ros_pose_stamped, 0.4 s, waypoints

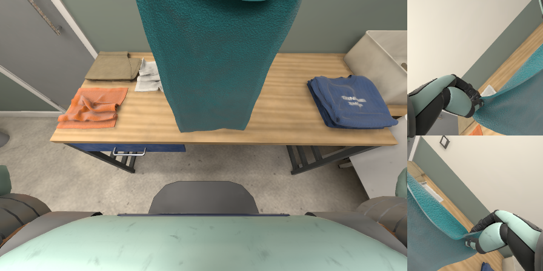R 424 -136 1303, 10 0 -100, 100 0 10, 1, tips 14 31 104, 17 45 104, 5 45 104. L 426 84 1322, 10 0 -100, -100 0 -10, 0, tips 17 -38 102, 19 -46 105, 7 -43 104. Base. Head 0 57. Camera 108 0 1383, 46 0 -89, 0 -100 0
right_pose: {position: {x: 0.4245, y: -0.1357, z: 1.3035}, orientation: {x: 0.708, y: 0.705, z: 0.036, w: 0.033}}
right_gripper: {position: 0.0010}
right_thumb: {thumb_x: 0.0142, thumb_y: 0.0314, thumb_z: 0.1044}
right_index: {index_x: 0.0173, index_y: 0.0452, index_z: 0.1041}
right_middle: {middle_x: 0.0050, middle_y: 0.0448, middle_z: 0.1041}
left_pose: {position: {x: 0.4259, y: 0.0838, z: 1.3215}, orientation: {x: -0.706, y: 0.706, z: -0.035, w: 0.036}}
left_gripper: {position: 0.0000}
left_thumb: {thumb_x: 0.0168, thumb_y: -0.0381, thumb_z: 0.1016}
left_index: {index_x: 0.0186, index_y: -0.0458, index_z: 0.1051}
left_middle: {middle_x: 0.0066, middle_y: -0.0433, middle_z: 0.1037}
base: {forward: 0.0000, left: 0.0000, turn_left: 0.000}
head: {pan: 0.001, tilt: 1.000}

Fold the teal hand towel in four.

right_pose: {position: {x: 0.4430, y: -0.1371, z: 1.2720}, orientation: {x: 0.708, y: 0.705, z: 0.035, w: 0.033}}
right_gripper: {position: 0.0000}
right_thumb: {thumb_x: 0.0187, thumb_y: 0.0698, thumb_z: 0.0805}
right_index: {index_x: 0.0162, index_y: 0.0226, index_z: 0.0914}
right_middle: {middle_x: 0.0040, middle_y: 0.0338, middle_z: 0.0981}
left_pose: {position: {x: 0.4435, y: 0.0824, z: 1.2902}, orientation: {x: -0.706, y: 0.707, z: -0.035, w: 0.036}}
left_thumb: {thumb_x: 0.0183, thumb_y: -0.0667, thumb_z: 0.0823}
left_index: {index_x: 0.0154, index_y: -0.0208, index_z: 0.0901}
left_middle: {middle_x: 0.0047, middle_y: -0.0335, middle_z: 0.0983}
base: {forward: 0.0000, left: -0.0001, turn_left: 0.000}
head: {pan: -0.002, tilt: 0.999}
